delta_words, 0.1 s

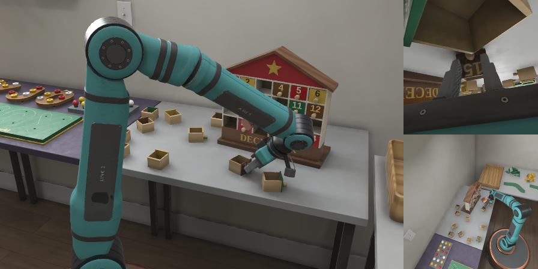R 165 637 1114, -47 76 46, -70 0 -72, 30. Base. Camera 671, 0 43 90, 100 -1 0

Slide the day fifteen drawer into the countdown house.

R left 4 down 14 away 3 tipaway 0 B500500500
